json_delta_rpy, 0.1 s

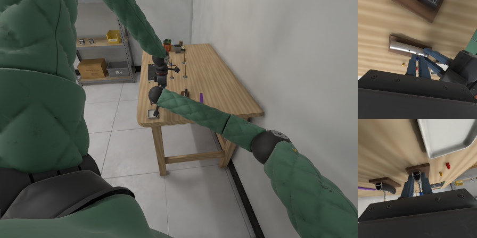R 685 541 29, 59 36 -72, -53 85 -1, 19. L 712 557 78, 0 0 -100, -81 -59 0, 8. Camera 131 54 600, 59 40 -70, 56 -83 0

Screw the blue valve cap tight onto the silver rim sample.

{"right": {"grip": 0.00}, "left": {"grip": 0.04}}
